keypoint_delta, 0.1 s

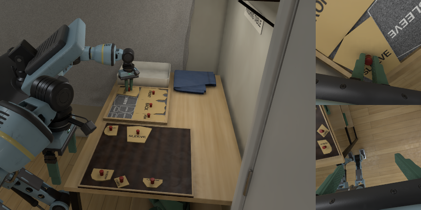R -228 513 564, 0 100 0, -7 0 -100, 110. L -149 774 1515, 0 100 0, -90 0 -43, 16. Base. Camera 809, 2 50 86, 100 -3 0

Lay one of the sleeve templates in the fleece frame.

R500500500 L501503502514500506487500493 B500500500
